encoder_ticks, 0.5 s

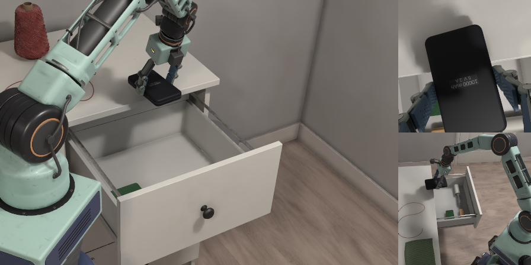R joints 18 54 20 80 2 40 -66, 664 25 312, 17 28 -94, 85 -53 0, 86. Torso joints 438. Camera -723 -554 1251, 77 24 -59, 35 -94 6
2253,2662,2280,2957,2068,2500,1297,86,438

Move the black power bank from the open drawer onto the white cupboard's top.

2099,2762,2250,2752,2054,2562,1411,77,438
